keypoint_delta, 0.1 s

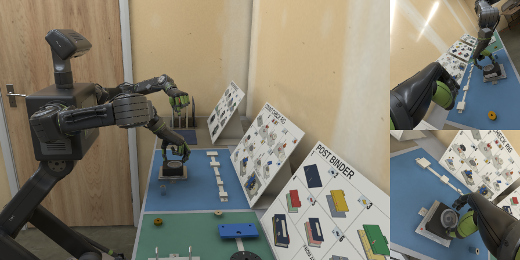R -77 491 1110, -1 100 -1, 100 1 6, 56, tips 15 11 125, 24 83 126, 7 83 126, -10 40 66, -21 39 59. L -66 372 1350, 25 86 -44, -41 51 76, 0, tips 21 -44 80, 18 -45 124, 6 -43 75, -10 -40 66, -22 -39 60. Base. Camera 565, 0 32 95, 100 -1 0

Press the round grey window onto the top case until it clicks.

R498471494472500498529500502t500485500i500515500m500514500r500500500l500499500 L500500500t500499500i500498500m500499500r500500500l500500500
